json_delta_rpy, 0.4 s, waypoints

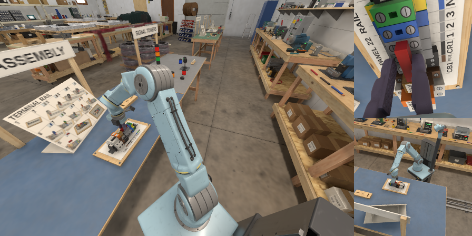R 577 79 949, 0 0 -100, -85 -52 0, 20. Base. Camera 5 133 1465, 58 -46 -67, -62 -78 0

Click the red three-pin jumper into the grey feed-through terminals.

{"arm": {"position": {"x": -0.9, "y": -1.8, "z": 25.1}, "rotation": {"roll": 0.1, "pitch": -0.4, "yaw": 0.0}}}
